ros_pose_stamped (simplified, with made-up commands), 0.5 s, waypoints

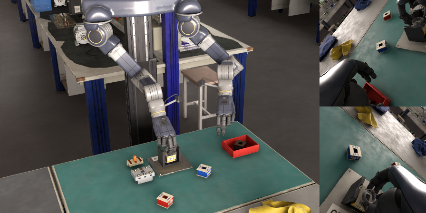R 544 -8 69, 0 -1 -100, 98 17 0, 23, tips 15 28 124, 24 66 125, 6 65 124, -10 43 56, -22 41 51. L 493 232 101, 0 1 -100, -94 34 0, 54, tips 15 -12 124, 24 -81 125, 6 -81 125, -10 -40 66, -21 -39 60. Base. Camera 1966 -331 975, -88 18 -44, 22 98 -3
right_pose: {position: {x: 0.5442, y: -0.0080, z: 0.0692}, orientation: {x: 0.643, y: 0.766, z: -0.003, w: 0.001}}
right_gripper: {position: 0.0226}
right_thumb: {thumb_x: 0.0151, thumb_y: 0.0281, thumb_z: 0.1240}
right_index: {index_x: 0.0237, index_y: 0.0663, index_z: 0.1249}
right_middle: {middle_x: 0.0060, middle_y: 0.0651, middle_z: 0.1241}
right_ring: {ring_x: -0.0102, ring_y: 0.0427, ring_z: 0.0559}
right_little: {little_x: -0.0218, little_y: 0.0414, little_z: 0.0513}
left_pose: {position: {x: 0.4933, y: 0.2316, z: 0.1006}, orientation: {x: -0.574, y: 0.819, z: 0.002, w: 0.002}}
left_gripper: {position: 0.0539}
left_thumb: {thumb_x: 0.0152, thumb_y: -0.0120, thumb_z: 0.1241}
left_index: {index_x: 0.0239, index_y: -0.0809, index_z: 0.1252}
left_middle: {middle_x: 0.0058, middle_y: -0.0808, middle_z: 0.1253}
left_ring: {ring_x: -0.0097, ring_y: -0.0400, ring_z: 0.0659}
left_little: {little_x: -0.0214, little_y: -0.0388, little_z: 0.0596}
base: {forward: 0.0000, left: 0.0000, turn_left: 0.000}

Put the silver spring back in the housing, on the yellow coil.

right_pose: {position: {x: 0.5439, y: -0.0081, z: 0.0637}, orientation: {x: 0.643, y: 0.765, z: -0.003, w: 0.000}}
right_gripper: {position: 0.0079}
right_thumb: {thumb_x: 0.0161, thumb_y: 0.0341, thumb_z: 0.1230}
right_index: {index_x: 0.0227, index_y: 0.0612, index_z: 0.1239}
right_middle: {middle_x: 0.0061, middle_y: 0.0628, middle_z: 0.1233}
right_ring: {ring_x: -0.0103, ring_y: 0.0426, ring_z: 0.0557}
right_little: {little_x: -0.0214, little_y: 0.0411, little_z: 0.0520}
left_pose: {position: {x: 0.4933, y: 0.2315, z: 0.1006}, orientation: {x: -0.574, y: 0.819, z: 0.002, w: 0.002}}
left_gripper: {position: 0.0540}
left_thumb: {thumb_x: 0.0154, thumb_y: -0.0121, thumb_z: 0.1241}
left_index: {index_x: 0.0238, index_y: -0.0805, index_z: 0.1252}
left_middle: {middle_x: 0.0057, middle_y: -0.0807, middle_z: 0.1253}
left_ring: {ring_x: -0.0098, ring_y: -0.0399, ring_z: 0.0659}
left_little: {little_x: -0.0208, little_y: -0.0389, little_z: 0.0591}
base: {forward: 0.0001, left: 0.0001, turn_left: 0.000}
